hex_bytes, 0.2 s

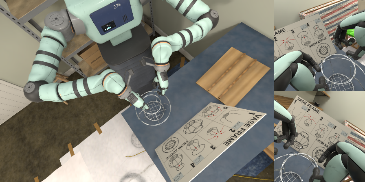R -87 614 172, 25 96 11, 57 -5 -82, 7, tips 15 26 90, 15 54 92, 5 36 62. L -31 619 233, -44 89 -16, -51 -9 86, 6, tips 14 -26 90, 15 -53 92, 5 -36 62. Base. Camera 1652, -19 92 35, 98 20 0

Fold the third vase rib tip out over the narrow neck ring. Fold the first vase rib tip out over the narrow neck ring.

8707C17DB7AC8849A0ED080080D80080080080080080080086C7677D579E7E59CCEFA800800800800800800800800800800800800
